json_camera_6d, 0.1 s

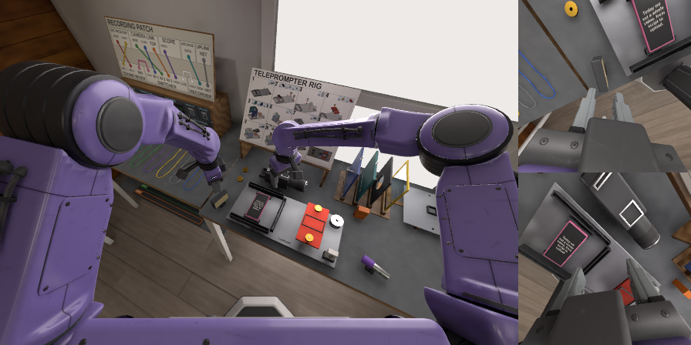R 88 24 698, 4 61 79, 87 -41 27, 67. L -158 48 693, -1 63 78, 43 71 -56, 29. Base. Head 0 52. Camera 1530, 0 -62 -78
{"right": {"position": [0.088, 0.024, 0.698], "rotation": [-0.491, -0.678, 0.547, 0.870, -0.410, 0.274], "gripper": 0.067}, "left": {"position": [-0.158, 0.048, 0.693], "rotation": [0.905, -0.328, 0.271, 0.426, 0.708, -0.564], "gripper": 0.029}, "base": [0.000, 0.000, 0.000], "head": [0.000, 0.899]}

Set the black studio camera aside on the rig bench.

{"right": {"position": [0.092, -0.025, 0.735], "rotation": [-0.776, -0.495, 0.391, 0.629, -0.650, 0.426], "gripper": 0.067}, "left": {"position": [-0.158, 0.048, 0.693], "rotation": [0.905, -0.327, 0.272, 0.425, 0.707, -0.565], "gripper": 0.029}, "base": [0.000, 0.000, 0.001], "head": [0.000, 0.899]}
